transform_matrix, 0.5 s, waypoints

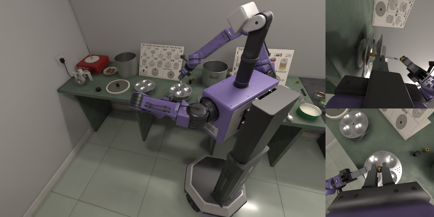R 537 -29 191, 52 11 -85, 22 -98 0, 17. L 526 59 70, 46 -89 0, 0 0 100, 3. Base. Camera -289 617 871, 63 -36 -69, -54 -84 -6
right matrix: 0.827 0.217 0.519 0.537 0.184 -0.976 0.114 -0.029 0.531 0.001 -0.847 0.191; gripper: 0.017
left matrix: 0.887 -0.002 0.461 0.526 0.461 0.001 -0.887 0.059 0.001 1.000 0.001 0.070; gripper: 0.003
base: 0.000 0.000 0.000

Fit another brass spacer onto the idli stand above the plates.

right matrix: 0.827 0.211 0.521 0.537 0.177 -0.977 0.115 -0.029 0.534 -0.003 -0.846 0.175; gripper: 0.000
left matrix: 0.887 0.000 0.462 0.526 0.462 0.002 -0.887 0.059 -0.001 1.000 0.002 0.060; gripper: 0.013
